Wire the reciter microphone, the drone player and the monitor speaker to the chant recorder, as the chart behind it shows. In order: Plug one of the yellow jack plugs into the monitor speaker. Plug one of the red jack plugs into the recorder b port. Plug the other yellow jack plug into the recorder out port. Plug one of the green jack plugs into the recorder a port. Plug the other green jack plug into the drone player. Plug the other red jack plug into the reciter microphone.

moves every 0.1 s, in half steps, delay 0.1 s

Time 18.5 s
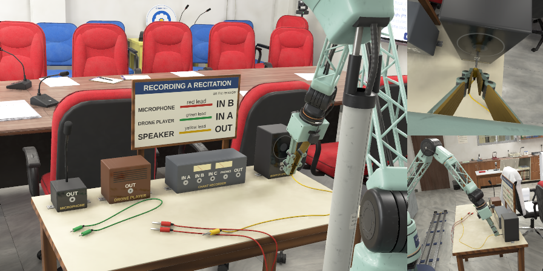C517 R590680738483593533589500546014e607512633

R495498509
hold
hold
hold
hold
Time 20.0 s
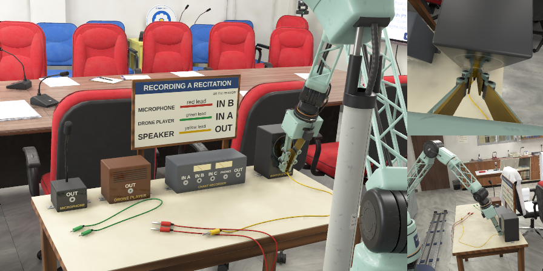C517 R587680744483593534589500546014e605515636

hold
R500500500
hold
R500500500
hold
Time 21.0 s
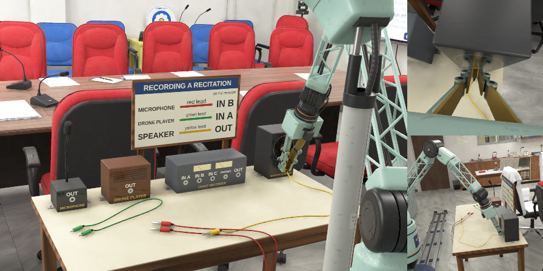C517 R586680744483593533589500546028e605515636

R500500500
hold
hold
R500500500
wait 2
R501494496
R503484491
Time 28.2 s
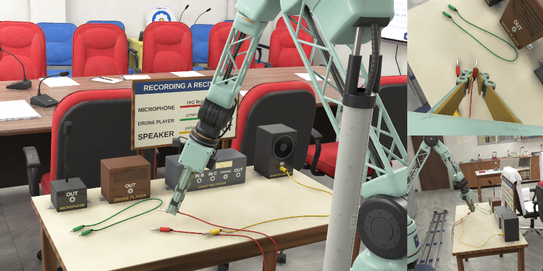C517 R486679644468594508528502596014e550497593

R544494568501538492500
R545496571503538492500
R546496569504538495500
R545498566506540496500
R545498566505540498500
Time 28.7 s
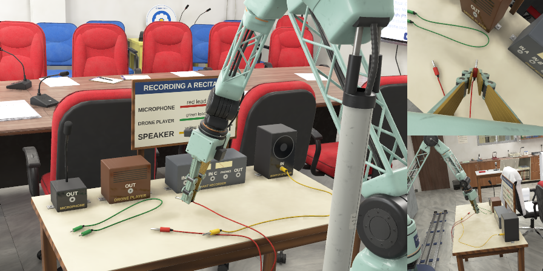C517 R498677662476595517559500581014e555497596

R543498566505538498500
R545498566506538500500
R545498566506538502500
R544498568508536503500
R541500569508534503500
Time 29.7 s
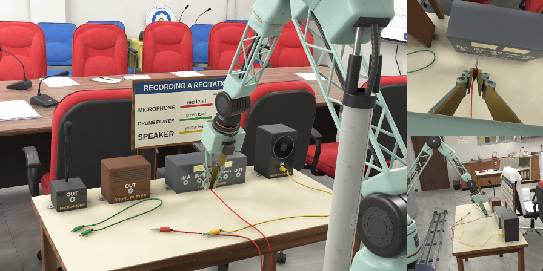C517 R511680691484594531589500546014e558502608

R496504511
R499500504
hold
hold
R498500506
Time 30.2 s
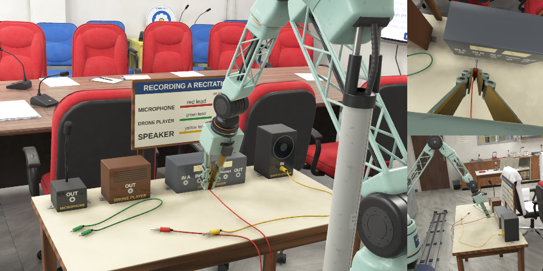C517 R510681692484593532589500546014e558503609

R494500513
R492500516
R492500516
R492500516
R493500514
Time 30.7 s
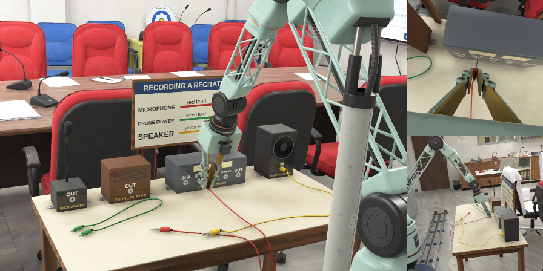C517 R509681696484593532589500546014e557505611

R494500511
R497500508
hold
hold
R500500500501502503500
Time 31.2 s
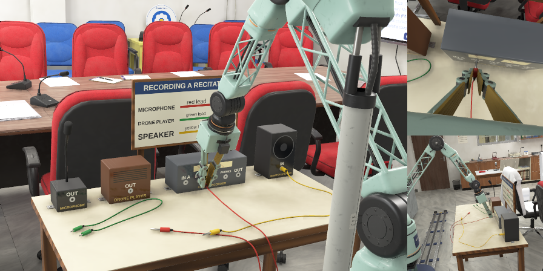C517 R508681697484593532589500546014e557506611

hold
R500498500500500500500
hold
hold
R499500502
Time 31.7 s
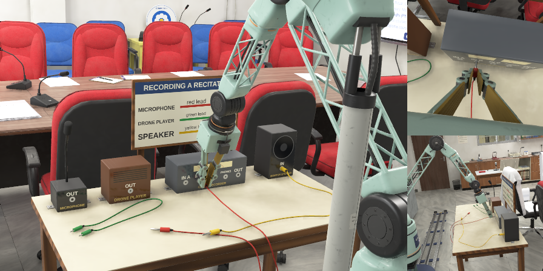C517 R508681697484593532589500546014e557506611

R495500509
R492500518
R488498523
R486500527
R486498527
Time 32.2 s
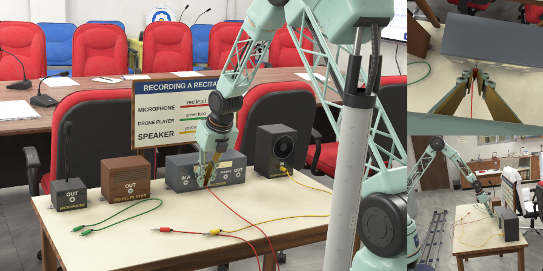C517 R506680701484594531589500545014e556507613

R486500529
R491500520
hold
R497500508
R499498502
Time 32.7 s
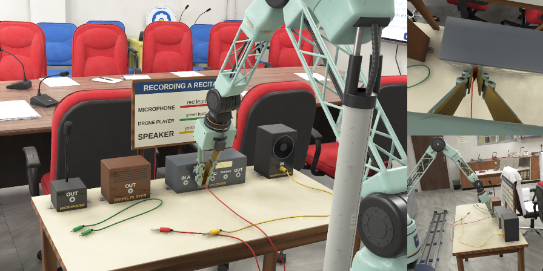C517 R505681702484593532589500545014e556508614

R500498500
hold
hold
hold
R498498506
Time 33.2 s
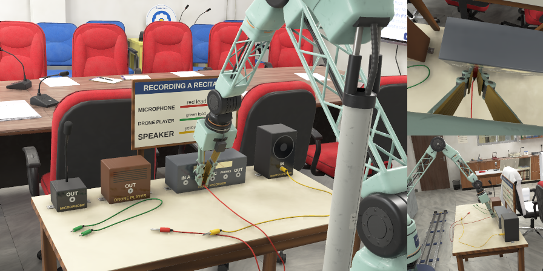C517 R505681702484593532589500545014e556508614

R497498508500500500514
R498498506
R499500504
hold
R500502500
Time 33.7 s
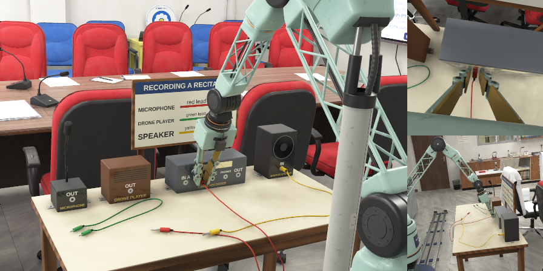C517 R505680703484593532589500546028e556508614

hold
hold
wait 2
R501494496
R505486491
R509472480500498500500
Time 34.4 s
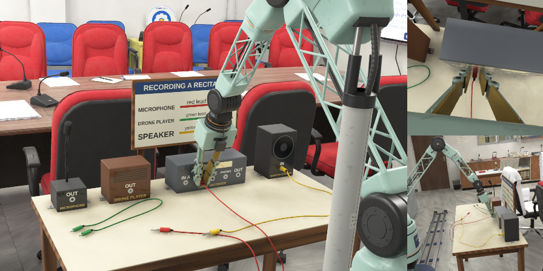C517 R506679702484593532589500545028e556507613

R512464472500496500500
R512466460498488499500
R512474453497480497500
R512486447495472496500
R509494444493466495500
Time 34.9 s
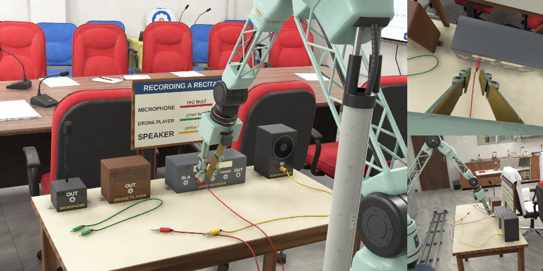C517 R509672692481594529582499557028e561499605

R507500443491462495500
R506500441491462495500
R506500439493462495500
R506500439494460498500
R508500439494460498500
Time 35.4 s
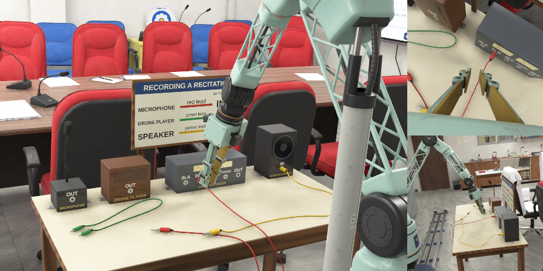C517 R510672676477595519559498581028e565495601

R508500439494460498500
R507500437495460496500
R506500439497460497500
R507500437496462499500
R508502439496462501500
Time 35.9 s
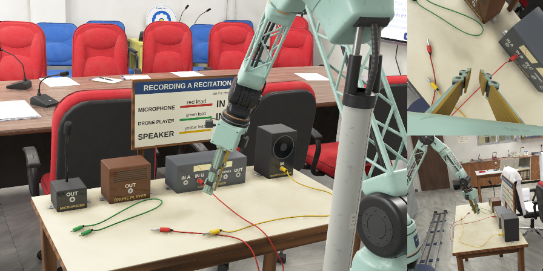C517 R512671661474596509527498596028e567492596

R508500439497460501500
R508500439497460503500
R508500439497462503500
R508500441497462503500
R506500439497460503500
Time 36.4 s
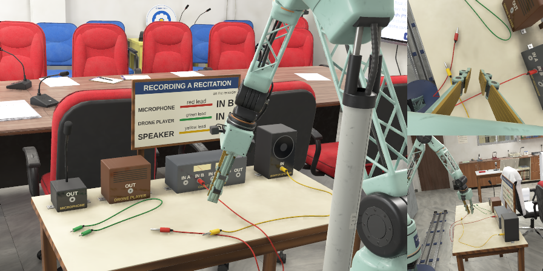C517 R515671645471596499493499600028e569489593

R508500439496460505500
R508500439494462506500
R508500439494462506500
R506502445494464506500
R506508451494468504500
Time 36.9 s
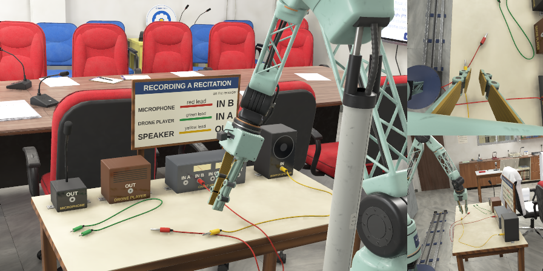C517 R517671628469594486457499590028e571488591

R506514466497478503500
R503518478497486503500
R501514490
R501510496
R501504498
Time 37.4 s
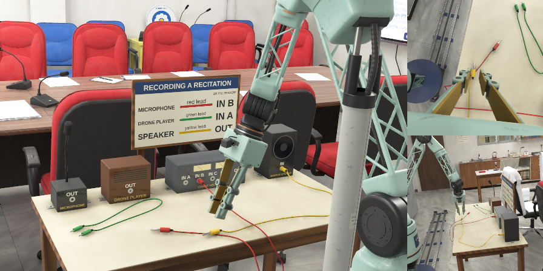C517 R517675624468593482450499586028e570490594

hold
hold
R500512500500498500496
R501526498
R501542498498498499500
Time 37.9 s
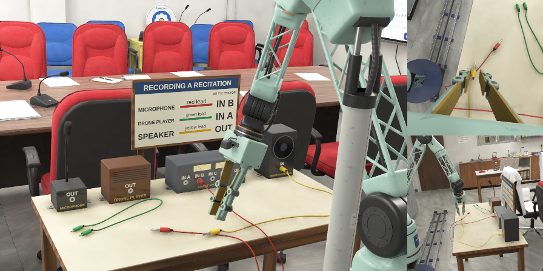C517 R517678624469593482449500586024e568491596

R501548496
R500546500500498500500
R500534500
R502520501
R500510500
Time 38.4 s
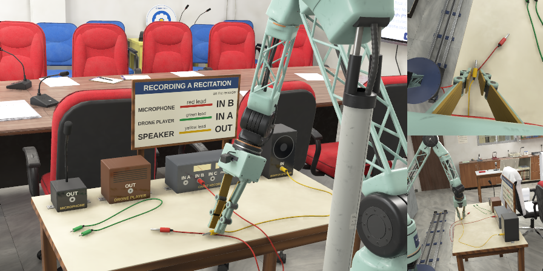C517 R517687624469593481448500585024e564498604

R500504500
hold
R500500500
R500500500500500500476
hold
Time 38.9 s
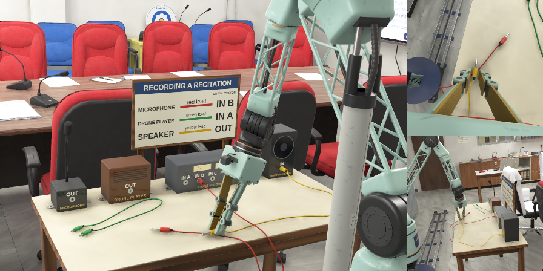C517 R517688624469593481448500585019e564498605

hold
hold
hold
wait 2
R500488500
R500472500500502500500
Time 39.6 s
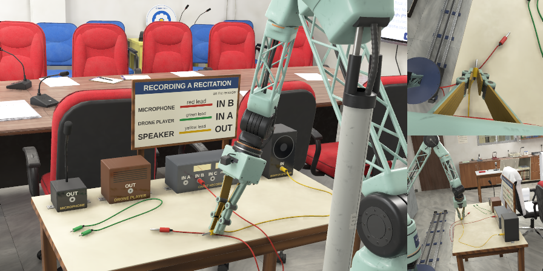C517 R517687624469593481448500585014e564498604

R502452505501504498500
R506444515501508498500
R513452530501516496500
R520470547501526496500
R524488559502534494500
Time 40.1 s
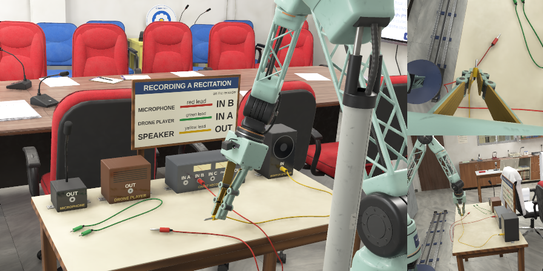C517 R520675631469594486461500592014e571490596

R526498566502538494500
R525502568503540492500
R527502569503540492500
R528502567505540493500
R527502569505540493500
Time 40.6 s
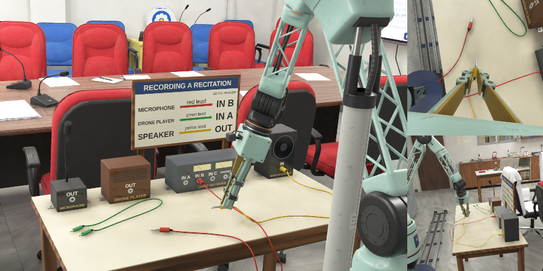C517 R528675648470595497496502600014e575491599

R527500569504540495500
R527500569502540494500
R528500567503540497500
R527502569503540497500
R528502567503540499500
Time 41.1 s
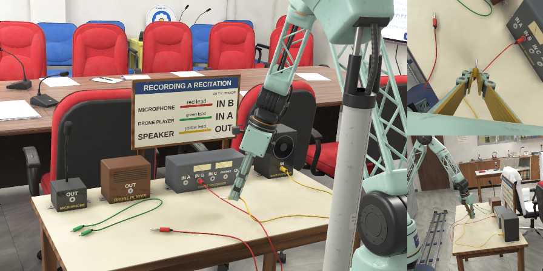C517 R535676666474596507531501595014e579493603

R527502569503540499500
R527502569504540501500
R527500569506540502500
R527500569506540502500
R526500566506540502500
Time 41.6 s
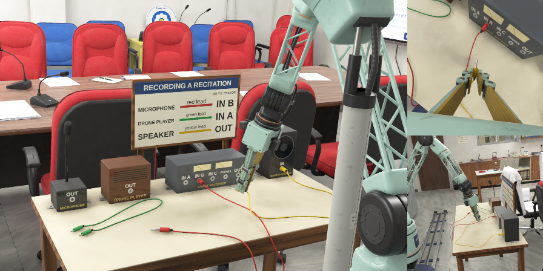C517 R541676682476596516559502581014e582495608

R525502568508540503500
R528500567508540503500
R527502569508540503500
R524502565508536503500
R514508562508530501500
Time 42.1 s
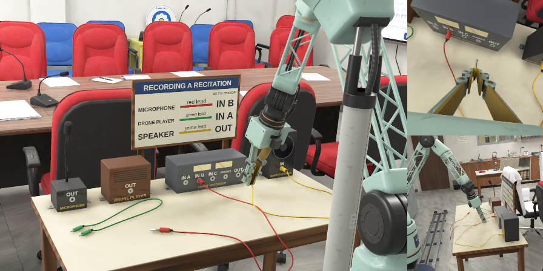C517 R549676701481594528584501553014e584498613

R506514557508524501500
R494520549506514500500
R490520535504506499500
R490512522
R494506511
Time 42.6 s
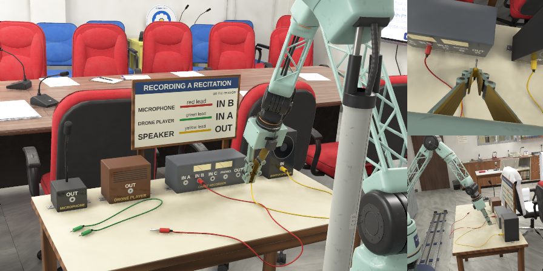C517 R548680710484593532589500546014e581504620

hold
R498500499
hold
hold
R496500505
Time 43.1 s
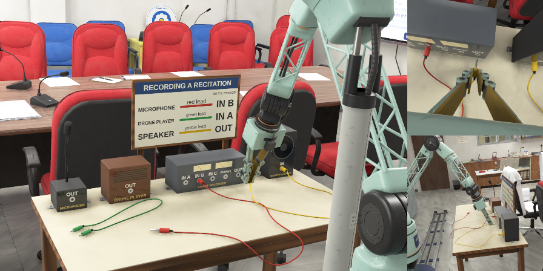C517 R548680711483593533589500546014e581504620

R494500513
R490500516
R490500518
R490500516
R493502514
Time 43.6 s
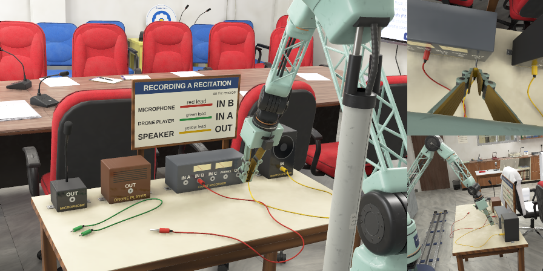C517 R545681714484593532589500546014e580506621

R494500511
R495498509
hold
hold
hold
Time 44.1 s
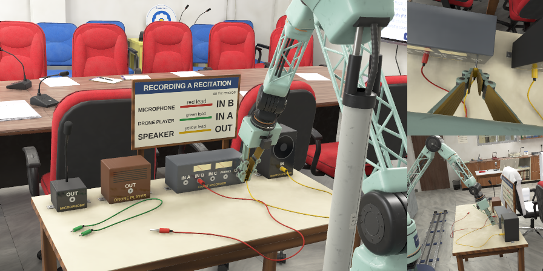C517 R545681716483593533589500546014e579506622

R495498509
R492498518
R488500523
R486500527
R487500525
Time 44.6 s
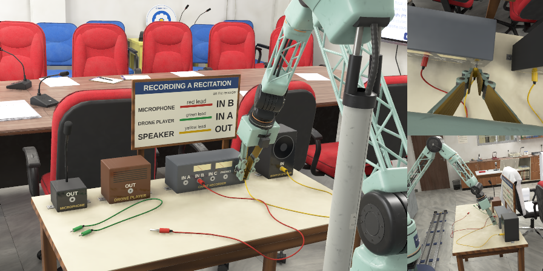C517 R543681719484594531589500546014e578508624

R486498529
R488498521
hold
R496498505
R500498500
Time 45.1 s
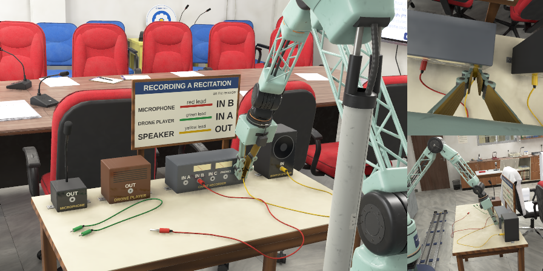C517 R542681721483593532589500546014e578509625

hold
R500498500
hold
R500498500501500503500
R500498500
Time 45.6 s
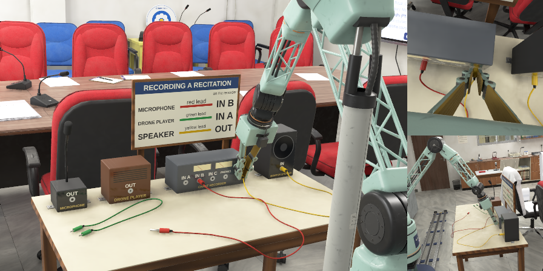C517 R542680721483593533589500546014e578508624

hold
hold
R497498503
R495498507498500499514
hold
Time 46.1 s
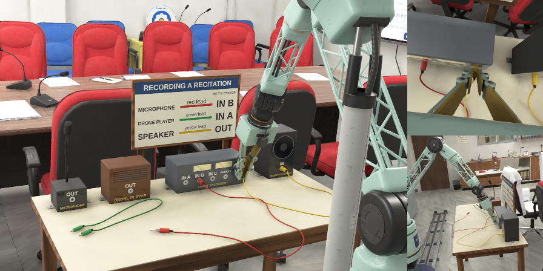C517 R542680721484594531589500546014e578509625

R499500504
R500500500
hold
hold
hold
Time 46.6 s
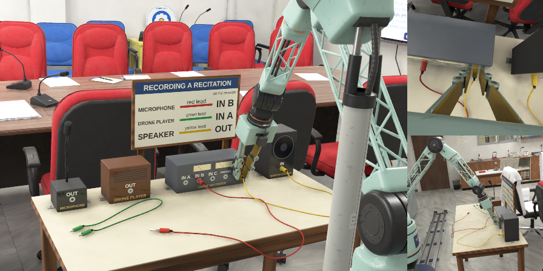C517 R542680721483593532589500546028e578509625

hold
R501492496
R503484491
R503470478500498500500
R498464470500494500500
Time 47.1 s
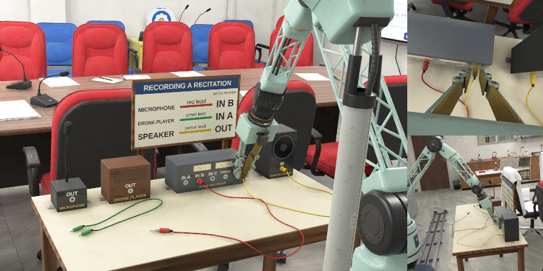C517 R542676719483593532589500546028e579506622

R477464456500486500500
R453476448498476499500
R429488442498468499500
R416496437498462499500
R410500437497460501500
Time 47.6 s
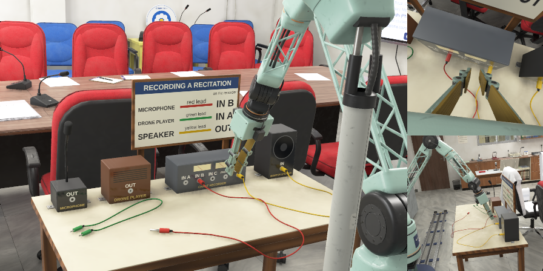C517 R529672706477593528576499564028e575500613

R408498436497458501500
R406500436497458501500
R407500434497458503500
R407500434497458503500
R408498436499458504500
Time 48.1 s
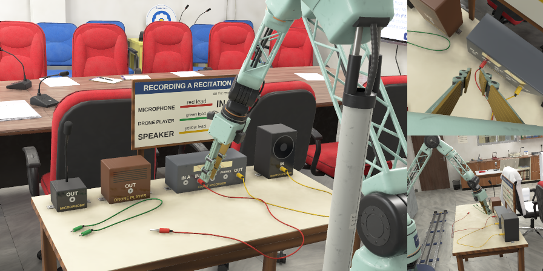C517 R503672687469593517545499589028e565500608

R406498436497458503500
R408498436497458503500
R408498436497458503500
R407498434497458503500
R407500434497458503500
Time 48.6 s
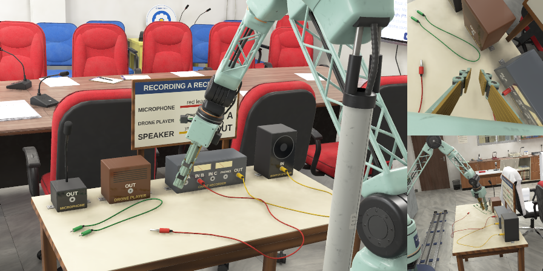C517 R480671671465594504510499599028e554502604

R407500434497458503500
R408500436499458504500
R408500436499458504500
R409500434497458503500
R407500434497460501500
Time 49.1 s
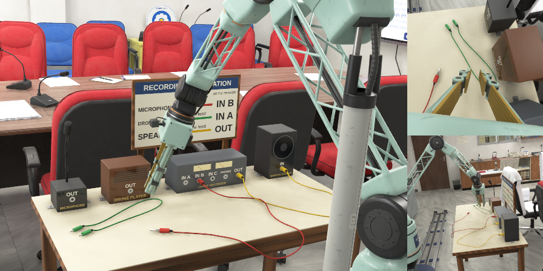C517 R456671654466594491474500596028e541506601

R407500434497460501500
R409500434499458504500
R410502437499458504500
R408500436497460503500
R407500434497460503500
